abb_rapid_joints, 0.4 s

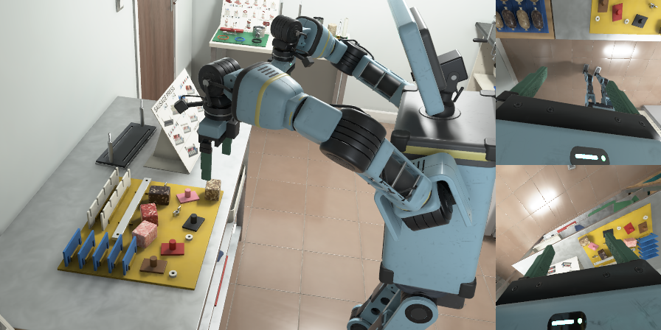R joints 114 24 -74 80 -78 114 -117, 471 -134 471, -1 0 -100, 5 100 0, 94. L joints -26 144 38 74 133 -93 19, 480 355 503, 0 0 -100, 0 -100 0, 110. Torso joints 514. Base. Camera 124 1280 1130, 25 -81 -54, -94 -33 7
T_ROB_R: MoveAbsJ [114.0,24.1,-74.4,80.0,-78.1,114.2,-116.7], vmax, fine, tool0;
T_ROB_R: g_MoveTo 94.4;
T_ROB_L: MoveAbsJ [-25.7,144.2,38.0,74.1,133.4,-92.9,18.7], vmax, fine, tool0;
T_ROB_L: g_MoveTo 110.0;
Set_torso [514.4];
Set_base [0.0,0.0,0.0];

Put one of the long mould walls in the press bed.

T_ROB_R: MoveAbsJ [118.9,29.6,-88.3,83.9,-72.9,103.7,-105.1], vmax, fine, tool0;
T_ROB_R: g_MoveTo 27.7;
T_ROB_L: MoveAbsJ [-25.9,144.3,38.0,73.9,133.4,-93.0,18.6], vmax, fine, tool0;
